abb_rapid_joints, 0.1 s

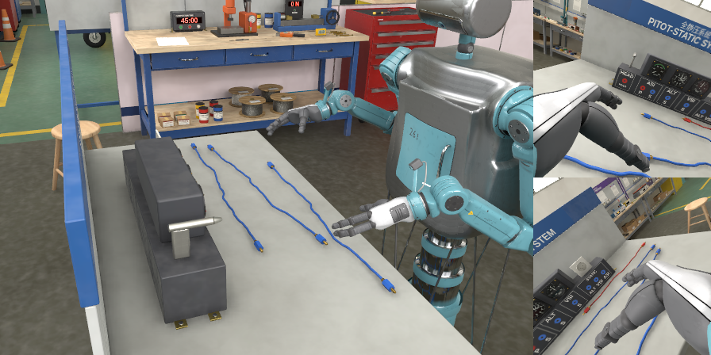R joints -33 14 44 144 54 -48 75, 354 -379 161, 75 58 -30, 55 -81 -21, 96, tips 15 -12 123, 21 106 124, 4 106 125. L joints -14 7 -14 144 8 -56 67, 394 93 115, 40 -78 -49, -88 -47 2, 96, tips 15 12 123, 21 -106 124, 4 -106 125. Torso joints 328. Base. Camera 963 943 710, -34 -83 -44, -93 37 2
T_ROB_R: MoveAbsJ [-32.6,13.7,44.3,144.0,54.1,-47.8,74.6], vmax, fine, tool0;
T_ROB_R: g_MoveTo 96.0;
T_ROB_R: Set_thumb [15.0,-12.0,123.1];
T_ROB_R: Set_index [21.2,105.6,124.3];
T_ROB_R: Set_middle [4.0,106.3,125.3];
T_ROB_L: MoveAbsJ [-14.4,7.2,-13.8,144.0,7.7,-56.2,67.0], vmax, fine, tool0;
T_ROB_L: g_MoveTo 96.0;
T_ROB_L: Set_thumb [15.1,11.9,123.1];
T_ROB_L: Set_index [21.2,-105.6,124.3];
T_ROB_L: Set_middle [4.1,-106.1,125.3];
Set_torso [327.8];
Set_base [0.0,0.0,0.0];

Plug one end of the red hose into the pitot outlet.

T_ROB_R: MoveAbsJ [-32.6,13.8,44.3,143.9,54.2,-47.7,74.5], vmax, fine, tool0;
T_ROB_L: MoveAbsJ [-14.4,7.2,-13.9,143.9,7.7,-56.1,67.0], vmax, fine, tool0;
Set_base [16.9,51.6,-0.4];
